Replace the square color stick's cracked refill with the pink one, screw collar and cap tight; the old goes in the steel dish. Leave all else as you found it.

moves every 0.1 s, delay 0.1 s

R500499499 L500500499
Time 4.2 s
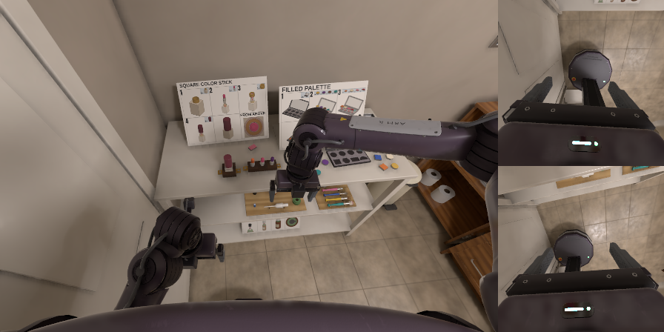C552 R533651333500600500600500501110e594556302 L466652288500600500600500501110e433619207

B503500502
B510499508
B520498516
L499500502 B530497523
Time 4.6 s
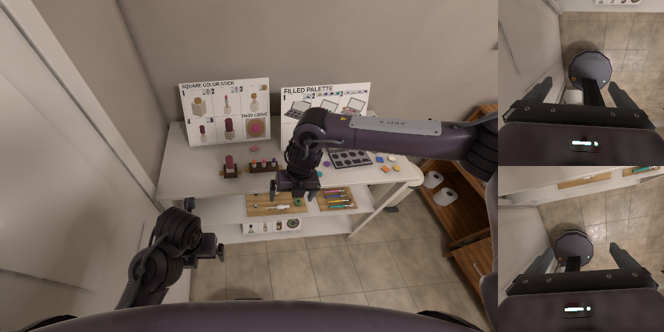C552 R533650334500600500600500501110e594556302 L467652289500600500600500501110e433619208

B537496529
B543496534
B546496536
B547496537
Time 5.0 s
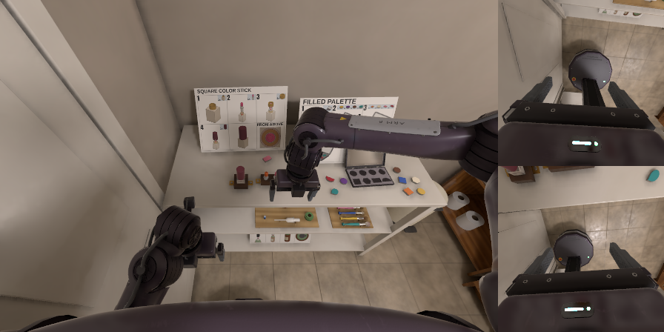C552 R533651333500600500600500501110e594556298 L466652288500600500600500501110e432619205

B546496536
B543496534
B536497529
B529497523
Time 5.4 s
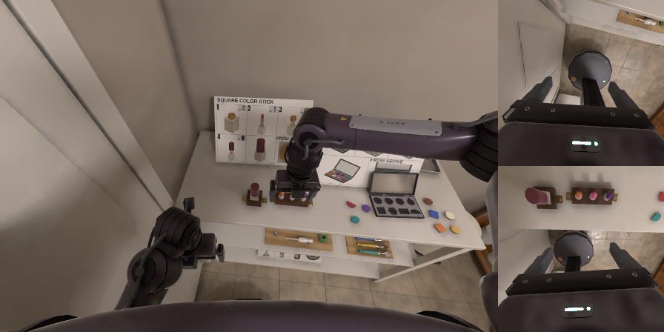C553 R533651332500600500600500501110e594556300 L466652287500600499600500501110e433619205

B521498516
B511499509
hold
hold
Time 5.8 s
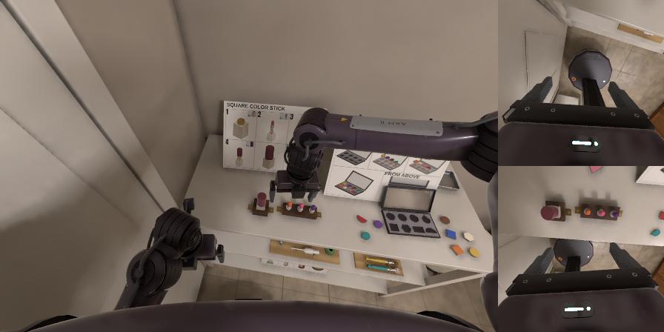C553 R533651331500600500600500501110e594556300 L466652287500600499600500501110e433619204

hold
hold
hold
hold
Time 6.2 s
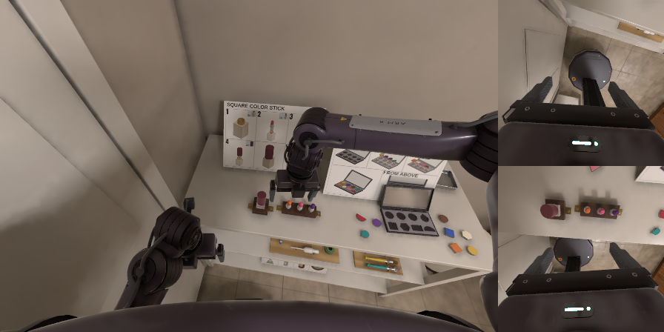C552 R533651333500600500600500501110e594556302 L466652288500600500600500501110e433619207

hold
hold
hold
R494501504500499500493
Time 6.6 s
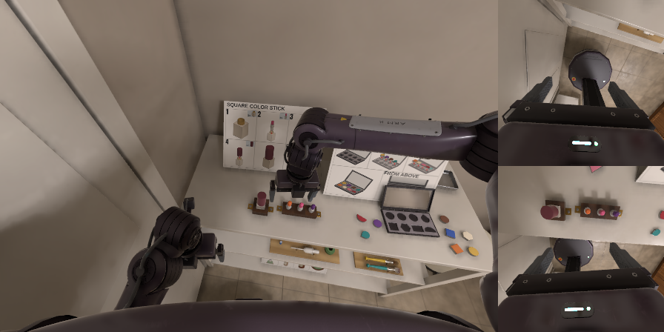C552 R533651333500600500600500501110e594556302 L466652288500600500600500501110e433619206

R487504512500498500478
R478506519501496500500
R499500500500500500460
R510496489499502500460
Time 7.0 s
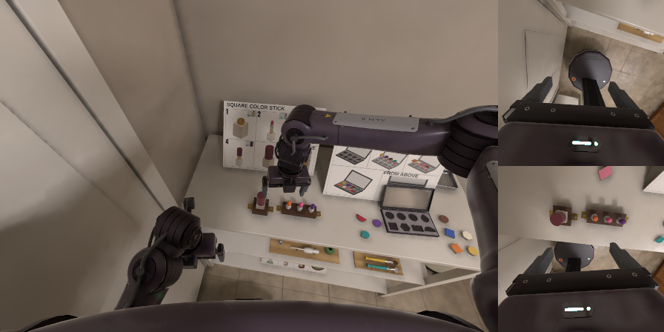C553 R527653338500600500600500505109e588557305 L466652288500600500600500501110e433619206

R507497493500501500467
hold
hold
R498500501 L499500500500499500500
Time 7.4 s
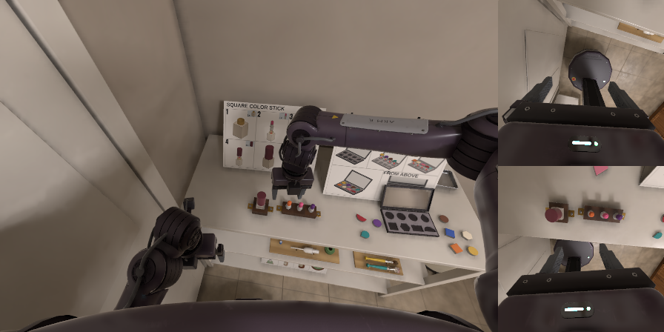C552 R530652336500600499600500503070e590557304 L466652288500600500600500501110e433619207

R494501504501499500500 L499502500500494500500
R489503509501498500495 L499504500500489500500
R482505516501496500500 L499505501501486500500
R475507522500495500495 L500505501501484500500
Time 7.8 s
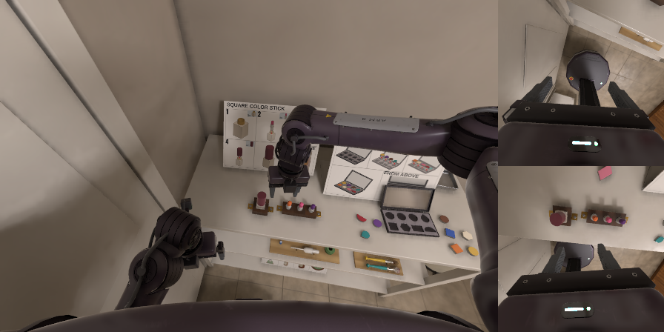C552 R527653339500600500600500505064e588557305 L466653288500600500599500513110e432619207

R470509527500495500500 L500505501500484499500
R467511529500494500500 L499506501500484499500
R472515525501494500500e456506508 L499506501500484500500
R479519518501496500500 L499505501500484500500
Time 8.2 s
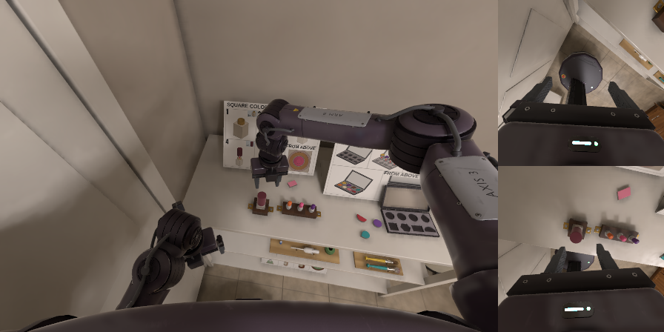C553 R514658351500600500599500514059e571560310 L466656289500600500593500537110e431619207

R489519509 L500504500500486500500
R497515502501499500497 L501503500500490500500
R501508500 L502501499500495500500
hold
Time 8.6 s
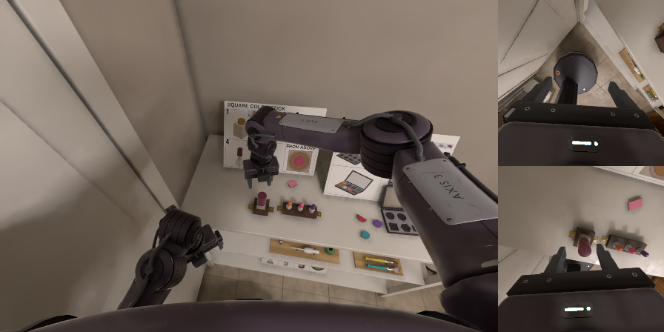C553 R509666355500600500599500517059e560565311 L466658290500600500584500554110e429619208

L501499499
hold
hold
hold
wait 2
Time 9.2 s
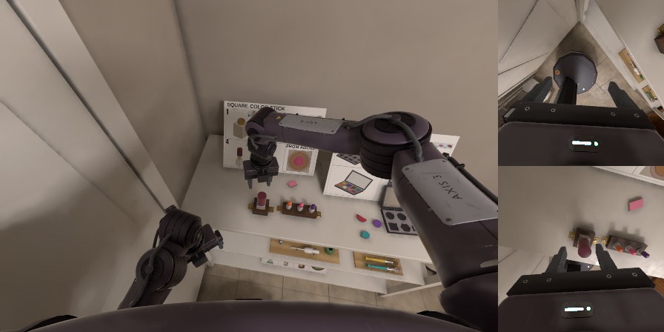C553 R509666355500600501599500517056e560565311 L466658290500600500584500554110e430619208

hold
R501499498 L501499497
hold
R501499498
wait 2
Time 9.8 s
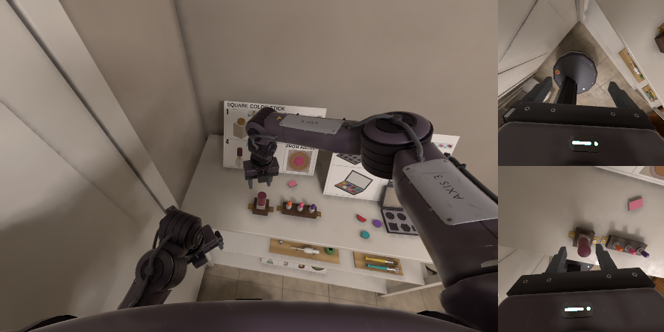C553 R510666355500600501599500517056e560565311 L466658289500600500584500554110e429619208

R503502492500500500494
R506507486500500500490
R507517485
R506525488
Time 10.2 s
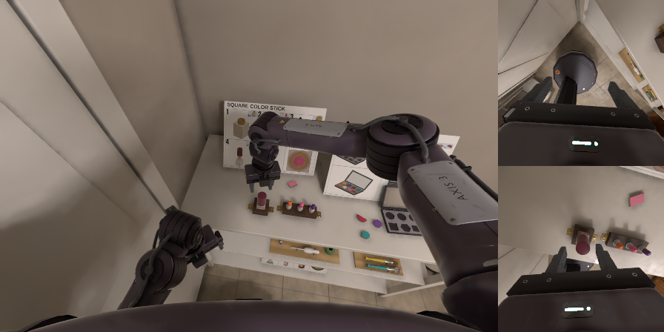C553 R511668351500600501599500517052e563565310 L466658289500600500584500554110e429619208

R504527493
R501524497
R500518499
R499511499
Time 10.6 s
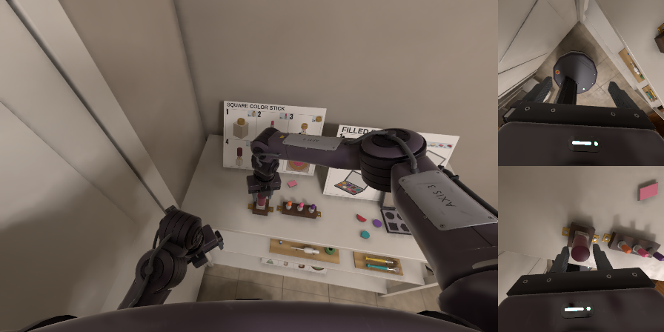C553 R512680349500600500599500517046e562572309 L466658289500600500584500554110e429619208

hold
R501500499
R501499499500500501460
R501499499500500500460
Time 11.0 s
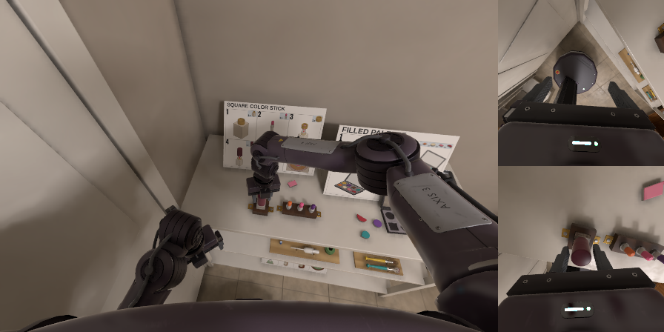C552 R512682349500600500599500517046e561574308 L466658289500600500584500554110e429619208

R500499499500500500460
R500499499
R500499499500500500465
hold
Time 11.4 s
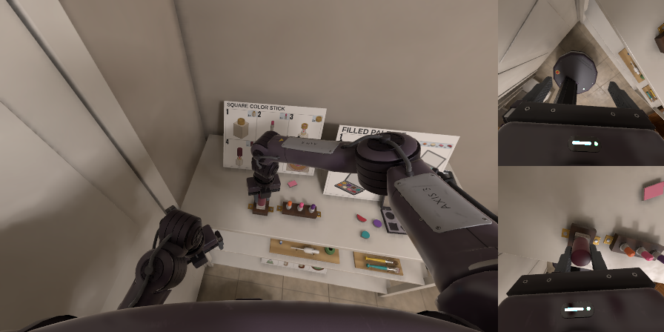C553 R512682349500600500599500517033e561574308 L466658289500600500584500554110e429619208

R501499498500496500500
R501499498500477500500e495491503
R500499499500458500500
R500499499500449500500
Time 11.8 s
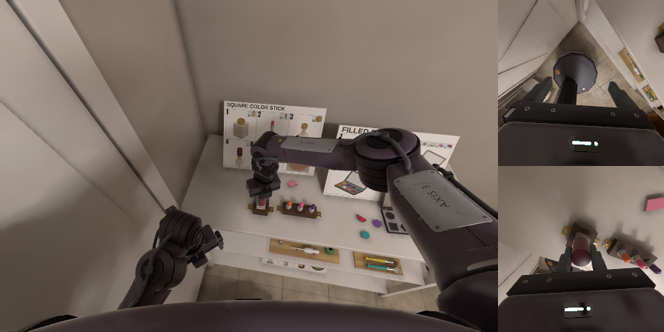C553 R512682349500600500592500540033e560572309 L466658289500600500584500554110e429619208

R500499499500447500500e490486504
R500499498500446500500
R500499498500446500500
R500499498500447500500e497498500
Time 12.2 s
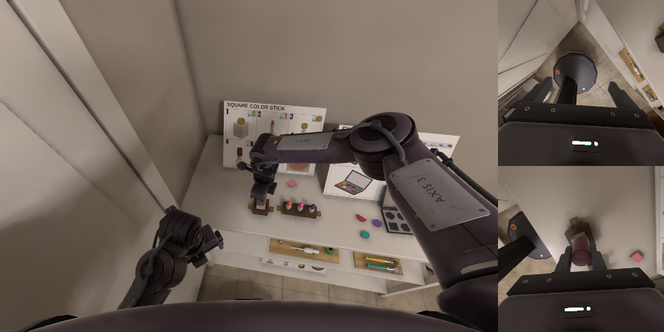C553 R512681349500600500533500594033e557565311 L466658289500600500584500554110e429619208

R500499498500447500500e500504499
R501499498500447500500e499502500
R501499498500447500500e498500500
R501499498500447500500e499503500
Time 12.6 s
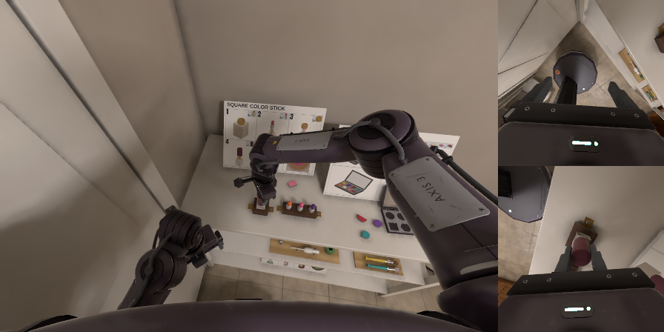C553 R512681349500600500454500589033e556564311 L466658289500600500584500554110e429619208

R500499499500447500500e497501500
R500499499500447500500e497500500
R500499499500446500500e497500500
R501499499500447500500e498500500
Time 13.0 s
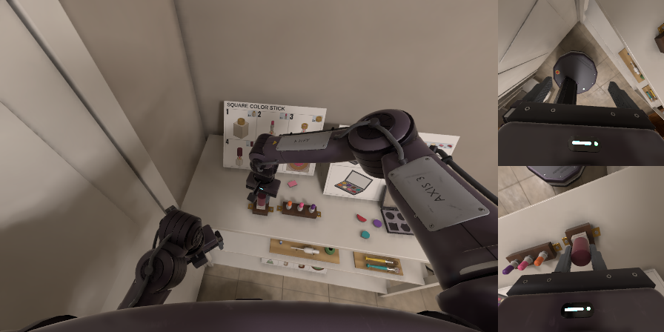C553 R512681349500600500404500527033e556564311 L466658289500600500584500554110e429619208

R501499498500447500500e499501500
R501499498500447500500e501502499
R500499499500447500500e499501499
R500499499500447500500e498502500
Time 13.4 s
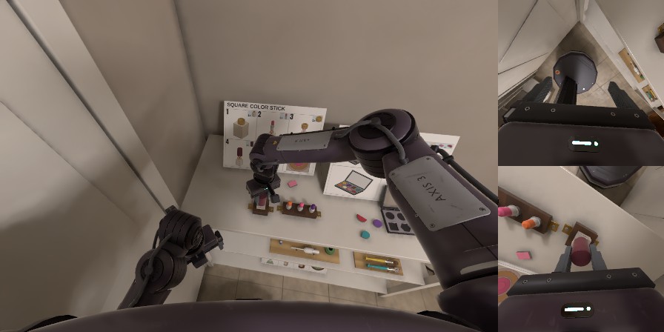C553 R512681349500600501414500448033e557564311 L466658289500600500584500554110e429619208

R500499499500446500500e500503499
R501499499500446500500e498501500
R501499499499447500500e498501499
R501499498500447500500e498502501
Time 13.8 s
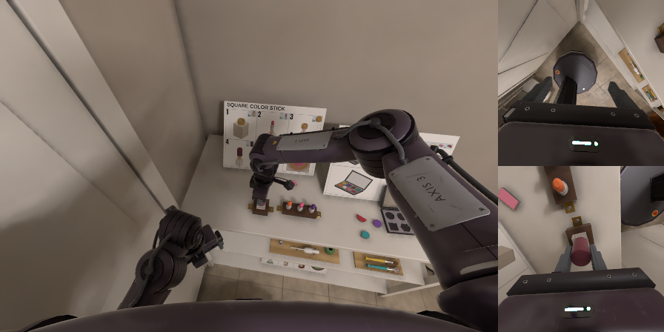C553 R512681349500600500480500402033e556564311 L466658289500600500584500554110e429619208

R501499498500450500511e499501500
R501499499500470500500
R501499499500490500500
hold
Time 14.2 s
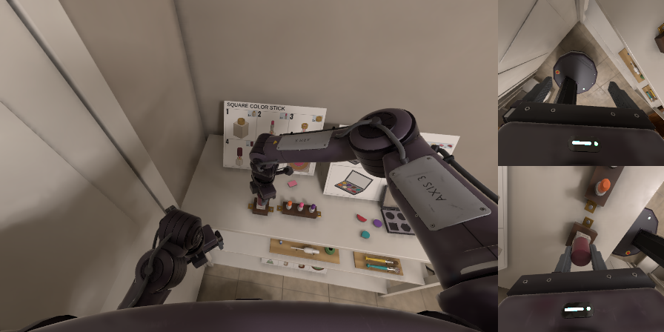C553 R512681349500600500537500407044e557564311 L466658289500600500584500554110e429619208

hold
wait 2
R500499499500523500500
R500499499500546500500
R501500498500553500500
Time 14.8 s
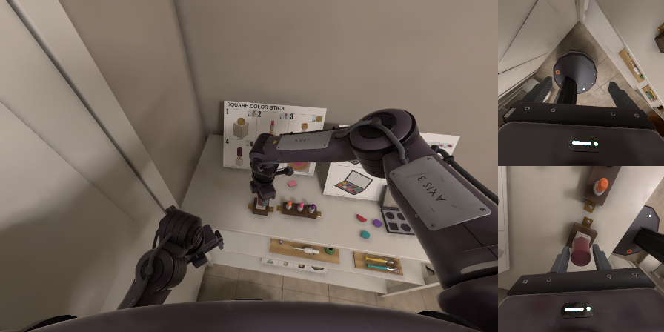C553 R512681349500600500523500403044e557565311 L466658289500600500584500554110e429619208

R501500498500553500500
R501500499500553500500
R501499499500553500500
R500499499500553500500
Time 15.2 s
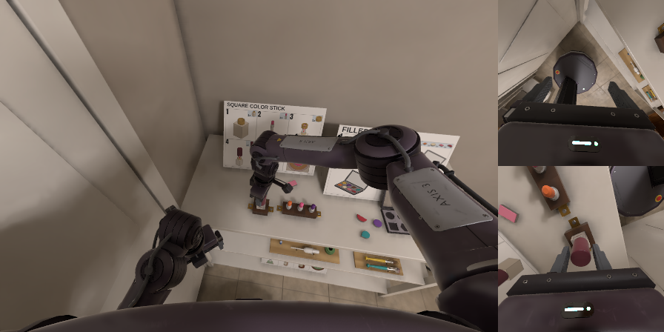C553 R512681349500600500445500417044e560572309 L466658289500600500584500554110e429619208

R500499499500553500500
R500500499500553500500
R501500499501553500500
R501499498501553500500
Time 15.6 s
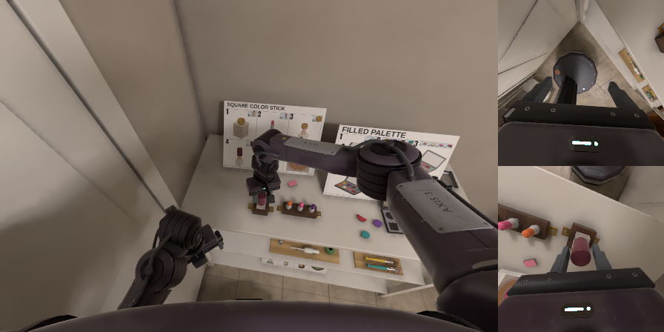C553 R512681349500600500401500483044e562578307 L466658289500600500584500554110e429619208

R500499498500553500500
R500499499500553500500
R500499499500553500500
R501500499500553500500
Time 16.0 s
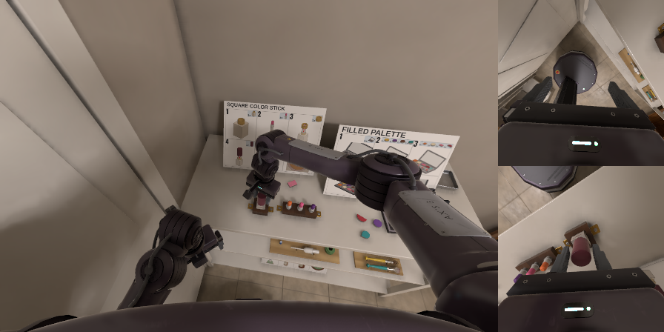C552 R512681349500600500427500568044e564585304 L466658289500600500584500554110e429619208

R501500499500553500500
R500499499500553500500
R500499499500553500500
R500499498500553500500
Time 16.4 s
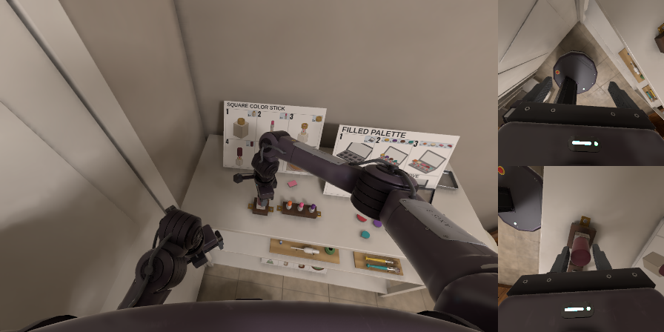C553 R512681349500600500490500600044e564588302 L466658289500600500584500554110e429619208

R500499498500553500500
R500499499500553500500
R500500499500553500500
R500500499500553500500e497506496
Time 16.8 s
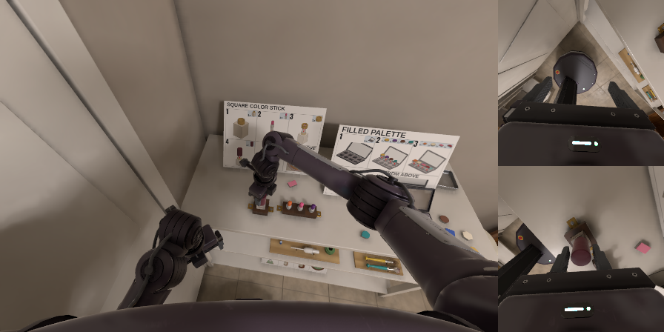C552 R512681349500600500566500575044e563593299 L466658289500600500584500554110e429619208

R500499499500549500500
R500499499500530500500
R501499498500510500500
hold
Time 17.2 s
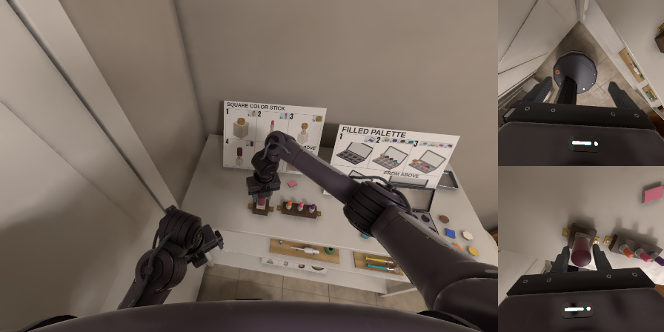C552 R512681349500600500598500518044e562596297 L466657289500600500584500554110e429619208

R500499499501500500460
R500500499501500500460
R501500499500500500460
hold
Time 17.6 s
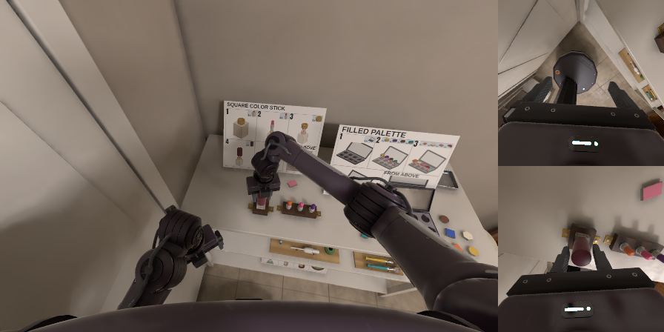C552 R512681349500600500599500516044e562596296 L466657289500600500584500554110e429619208

hold
R500499498500500500466
R500499498500496500500
R500499499500477500500
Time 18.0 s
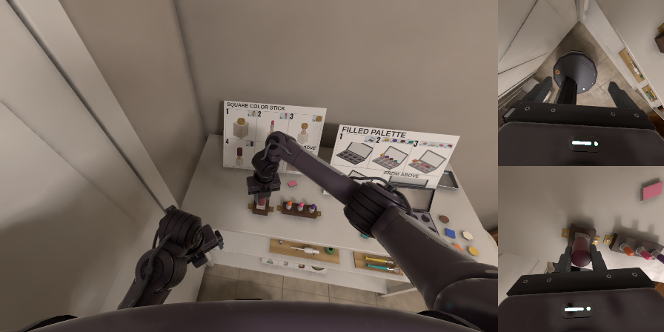C553 R512681349500600500599500516033e562596297 L466657289500600500584500554110e429619208

R500499499500457500500
R500499498500448500500
R500499498500447500500
R500499499500447500500
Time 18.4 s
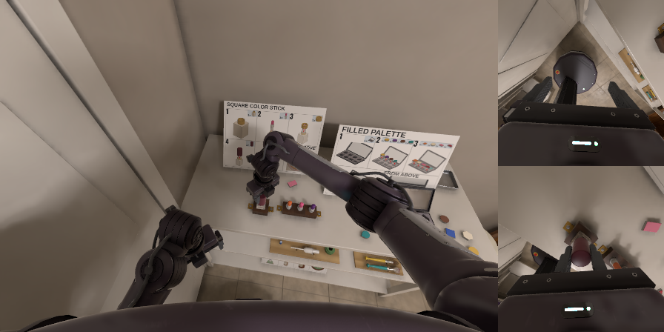C553 R512681349500600500568500573033e563592299 L466657289500600500584500554110e429619208

R501499499500447500500
R501499498500447500500
R501499498500447500500
R501499499500447500500
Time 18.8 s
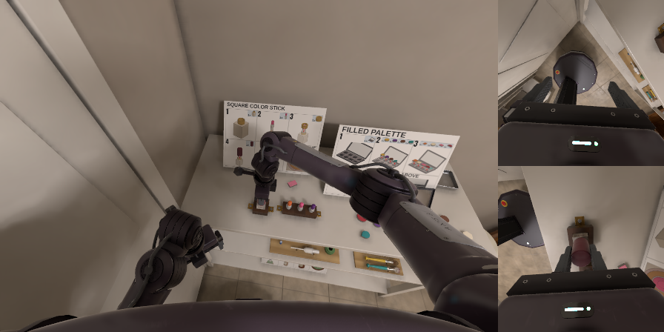C552 R512681349500600500504500600033e564589301 L466657289500600500584500554110e429619208

R500499499500447500500
R500499499500447500500
R500499499500447500500e496485507
R501499499500446500500
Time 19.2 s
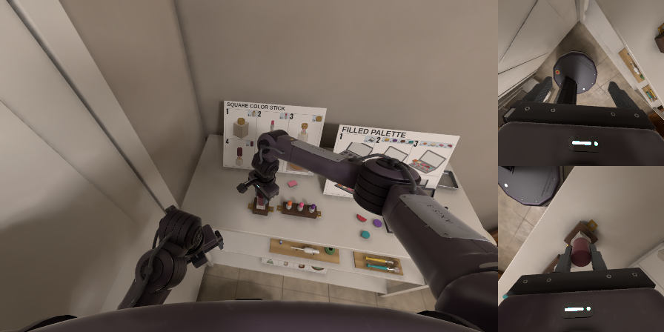C552 R512681349500600500430500571033e564585304 L466657289500600500584500554110e429619208

R501499499500446500500
R501499499501447500500
R500499499501447500500
R500499499500447500500
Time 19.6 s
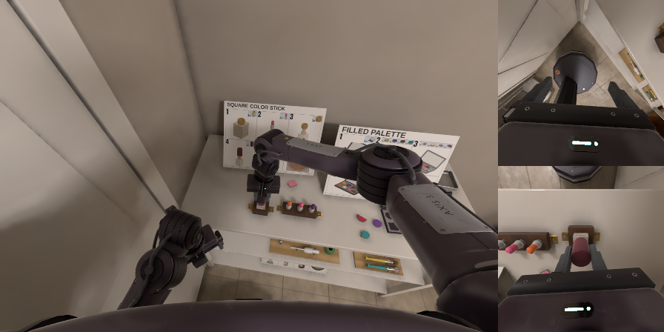C552 R512681349500600500401500486033e563577307 L466658289500600500584500554110e429619208

R500499499500447500500
R500499499501447500500
R500499499501447500500
R500499499500447500500
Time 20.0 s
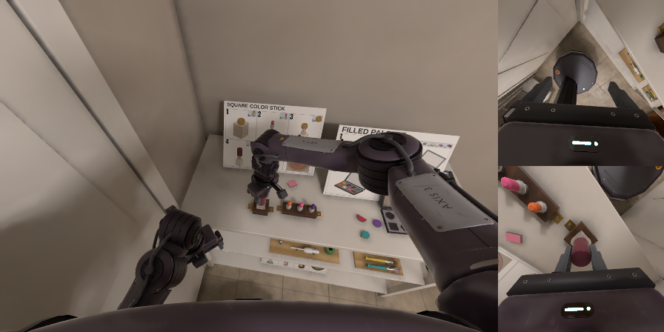C552 R512681349500600500435500424033e561573309 L466658289500600500584500554110e429619208

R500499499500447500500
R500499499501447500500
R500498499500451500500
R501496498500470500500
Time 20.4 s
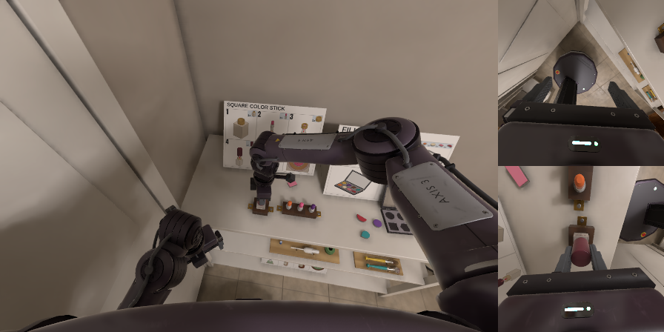C552 R512681349500600500510500401033e558567310 L466658289500600500584500554110e429619208

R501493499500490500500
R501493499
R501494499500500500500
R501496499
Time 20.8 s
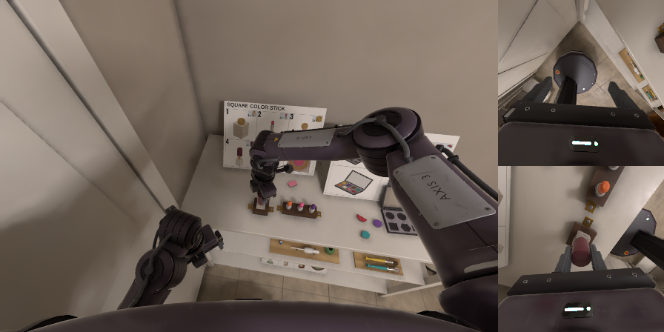C553 R512679349500600500537500407033e558563311 L466658289500600500584500554110e429619208

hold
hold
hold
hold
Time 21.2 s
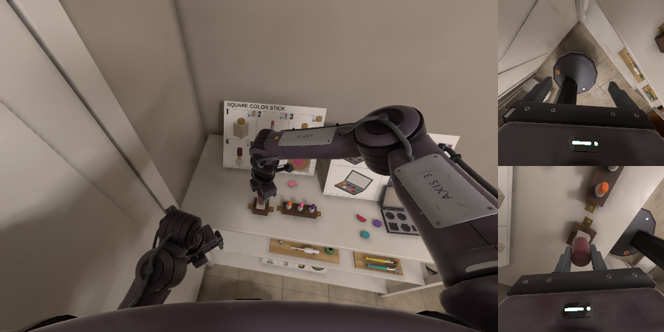C553 R512678349500600500537500407033e558563311 L466658289500600500584500554110e429619208

R500492498
R500484498
R501475499
R501470499500502500500
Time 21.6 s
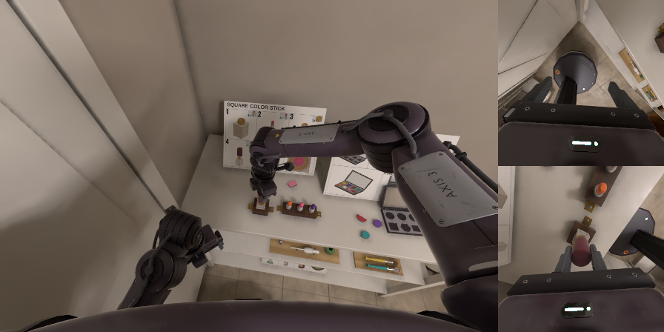C553 R512674349500600500537500407033e559560311 L466658289500600500584500554110e429619208

R503470496500510500500
R506475492500521500500
R510486488500535500500
R512495485500546500500e521507496
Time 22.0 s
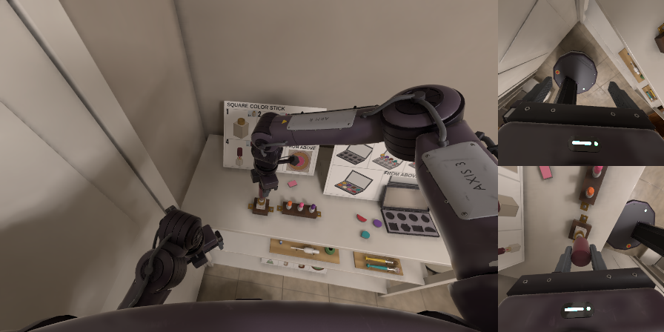C553 R513662348500600500521500402033e566554312 L466658289500600500584500554110e429619208

R513500483500551500500e521510495
R513500483500552500500e521511494
R513500483500552500500
R513500483500551500500
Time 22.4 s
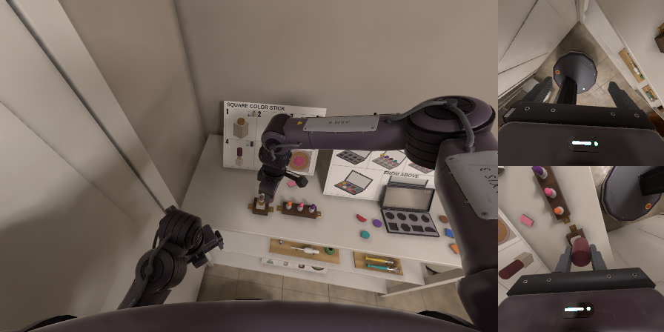C553 R519661340500600501440500420033e578559308 L466658289500600500584500554110e429619208

R513500483500552500500
R513501483500551500500
R512510484500548500500
R510521486500543500500
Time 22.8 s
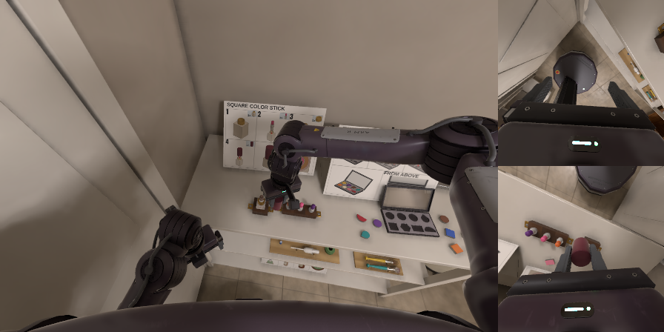C552 R524661334500600501403500477033e585563305 L466658289500600500584500554110e429619208

R507530490500529500500
R503534495500514500500
R501533498500505500500e492514499
R499531499e491512500
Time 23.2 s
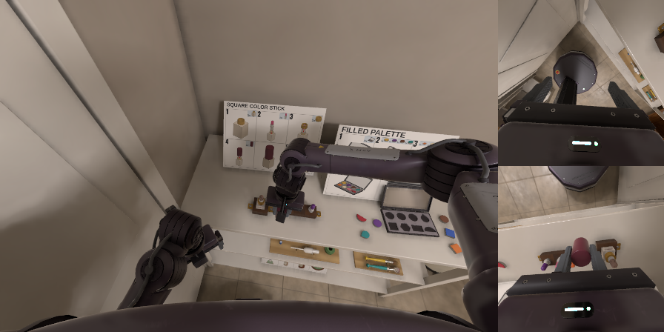C552 R527674330500600500402500522033e587572302 L466658290500600500584500554110e429619209

R499530499
R500529498
R500523499
R500518499
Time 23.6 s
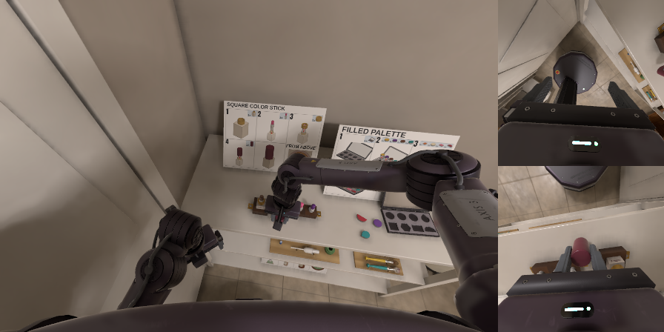C552 R528689330500600500403500523033e582579301 L466657289500600500584500554110e429619208

R500513499
R500508499500501500515
R500503500
hold
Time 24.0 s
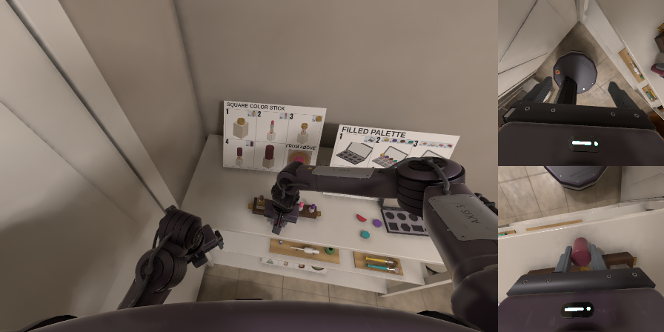C552 R528694330500600500403500524033e580582301 L466657289500600500584500554110e429619208

hold
hold
hold
hold
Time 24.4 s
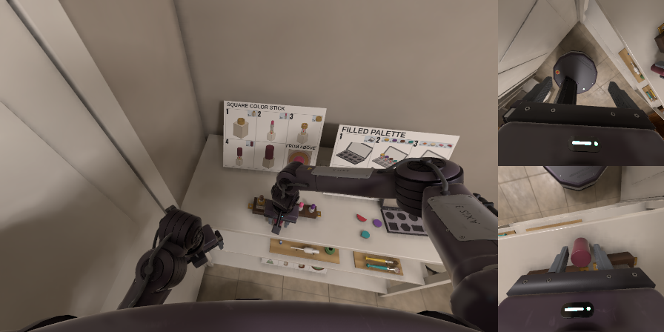C552 R527695330500600500403500524048e580582301 L466657289500600500584500554110e429619208

hold
R500491498
R500482499
R500473500
R501468499
